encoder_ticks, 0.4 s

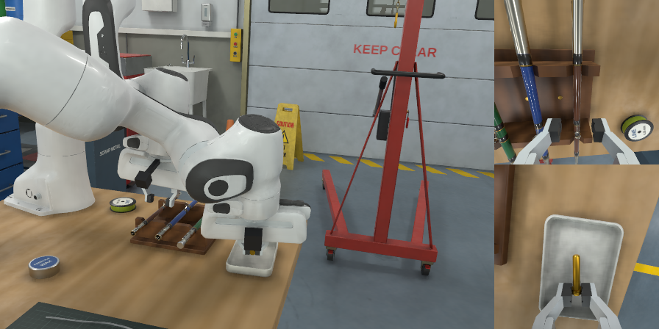R joints 38 70 13 54 4 49 -66, 604 237 835, -8 28 -96, 97 26 0, 11. L joints 20 -1 -8 170 23 15 -97, 361 307 877, -7 -9 -99, -100 -6 7, 36. Camera 813 -523 1241, -28 92 -28, 95 30 4
2481,2848,2197,2663,2090,2600,1300,11,2278,2041,1956,3977,2310,2217,948,36

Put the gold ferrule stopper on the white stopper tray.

2483,2874,2198,2642,2089,2594,1297,0,2223,1863,1954,3991,2129,2374,1079,36
